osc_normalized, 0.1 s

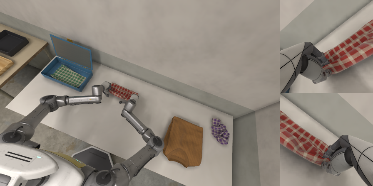R 718 -162 842, 10 0 -100, 100 -1 10, 0, tips 18 47 132, 25 61 135, 6 60 134, -11 58 131. L 732 92 842, 9 0 -100, -100 1 -9, 1, tips 18 -45 132, 25 -62 135, 6 -62 135, -11 -57 131. Base. Camera 200 -265 1982, 48 5 -87, 35 -93 14

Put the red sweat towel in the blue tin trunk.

[0.020, 0.001, 0.045, 0.001, 0.008, 0.000, 1.00, 0.000, 0.000, 0.000, -0.003, -0.009, 0.002, 0.000, 0.000, 0.000, 0.000, 0.000, 0.000, 0.017, 0.001, 0.044, 0.007, 0.024, 0.006, 1.00, 0.000, 0.000, 0.000, 0.000, 0.000, 0.000, 0.000, 0.000, 0.000, 0.000, 0.000, 0.000, 0.000, 0.000, 0.000]
